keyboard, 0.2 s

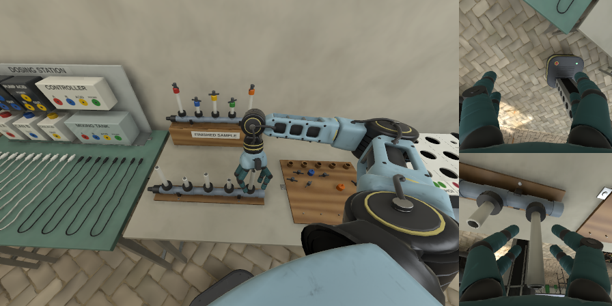R 81 470 291, 6 94 -33, 98 1 20, 47, tips 18 -32 131, 19 32 131, -19 31 131, -19 -32 131. L -462 321 -24, 0 100 0, 87 0 49, 112, tips 19 66 131, 19 -66 131, -19 -66 131, -19 66 131. Base. Head -29 47. Camera 1389, 0 73 68, 100 0 0

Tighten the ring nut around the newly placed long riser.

R> a1 w3 k10 e1 l2
